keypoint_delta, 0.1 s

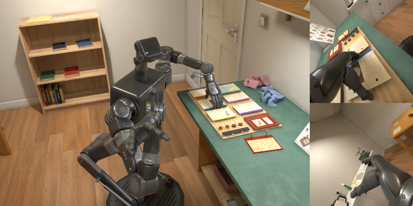R -50 564 696, 38 -4 -92, -92 0 -39, 96, tips 15 -12 123, 21 106 124, 4 106 125, -13 107 122, -28 104 102. L 297 940 1522, 1 100 -2, -26 2 97, 96, tips 15 22 118, 21 -115 119, 4 -116 120, -12 -116 116, -28 -114 95. Base. Camera 955, -3 51 86, 100 6 0

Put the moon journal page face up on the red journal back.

R500500500 L501499499499499502499500502t501499500i500500500m500501499r500500500l500500500
